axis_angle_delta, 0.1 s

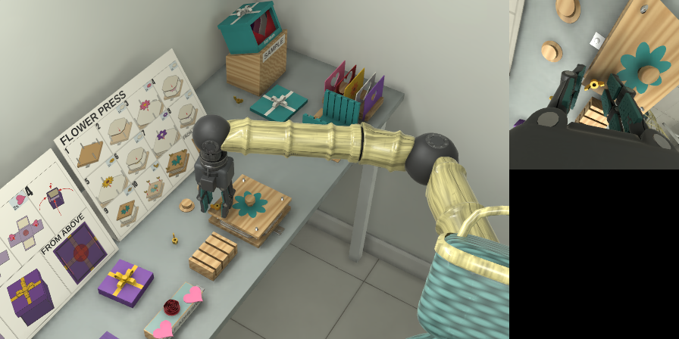R 833 -38 868, 0 -1 -100, -75 -66 0, 40. Base. Camera -182 441 2143, 60 -35 -72, -50 -87 0

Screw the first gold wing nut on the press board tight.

position: 0.0 0.0 0.0; rotation: 0.00 0.00 1.00 25.5
base: 0.0 0.0 0.0
